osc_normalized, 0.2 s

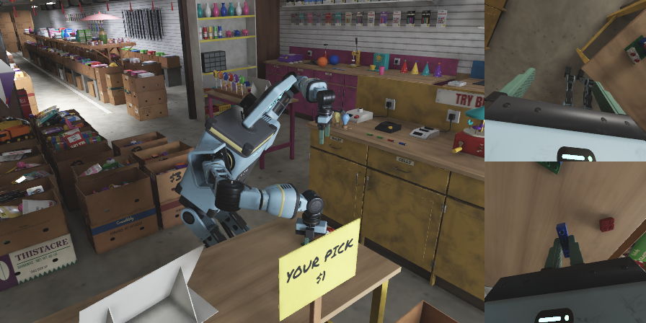R 535 -345 109, 0 0 -100, 99 13 0, 15. L 434 248 362, 1 0 -100, 0 -100 0, 110. Base. Camera 842 -1535 984, -41 83 -38, 90 43 -4

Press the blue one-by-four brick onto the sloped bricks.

[0.042, 0.317, 0.058, -0.003, 0.001, -0.320, 1.00, 0.000, 0.000, 0.000, 0.000, 0.000, 0.000, -1.00, 0.000, 0.000, 0.000]
